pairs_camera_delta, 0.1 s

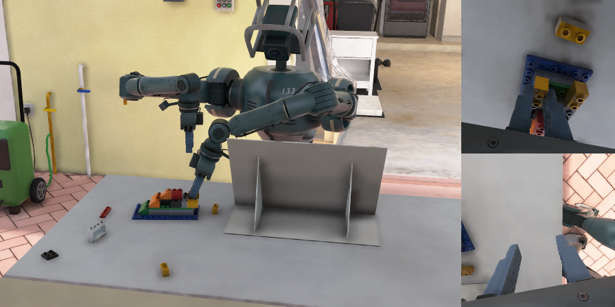R -133 -23 1880, 0 94 33, 1 -33 94, 45. L -110 116 1728, -38 87 31, 0 34 -94, 15. Base. Camera 737, 1 -94 -33

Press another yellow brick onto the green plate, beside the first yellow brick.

R: rotation rx=+0.0 ry=+0.1 rz=-0.1 | L: position x=+0 y=+6 z=+2 grip=-15
